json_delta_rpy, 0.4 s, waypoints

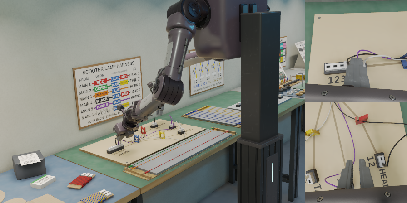R 556 -42 892, 1 26 -97, 100 -4 0, 11. L 473 287 852, 70 -3 -71, -5 -100 0, 0. Base. Camera -939 1242 1442, 75 -62 -24, -65 -76 -5

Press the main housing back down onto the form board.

{"right": {"position": {"x": 0.0, "y": 0.1, "z": 0.2}}, "left": {"position": {"x": -1.2, "y": -0.4, "z": -0.1}, "rotation": {"roll": -0.1, "pitch": -0.2, "yaw": -0.1}, "grip": 0.07}, "base": {"forward": 0.2, "left": 0.0, "turn_left": 0.0}}
